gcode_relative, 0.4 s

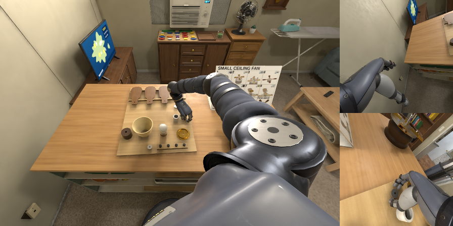R 452 -468 27, 0 0 -100, -100 -4 0, 35, tips 15 22 124, 23 72 125, 6 72 125, -10 40 66, -21 39 59. L 380 332 432, 0 0 -100, -100 0 0, 96, tips 15 12 123, 21 -106 124, 4 -106 125, -13 -107 122, -28 -104 102. Base. Head -40 50. Camera 109 -49 715, 49 -41 -77, -64 -77 0

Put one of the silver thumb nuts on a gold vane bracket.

T1 G91 G1 X-0.2 Y0.3 Z-1.5 A0.0 B0.0 C0.0 S23.8
T1 M100 (thumb) 0.1 2.7 0.0
T1 M100 (index) 0.0 -4.6 0.0
T1 M100 (middle) 0.0 -5.2 0.0
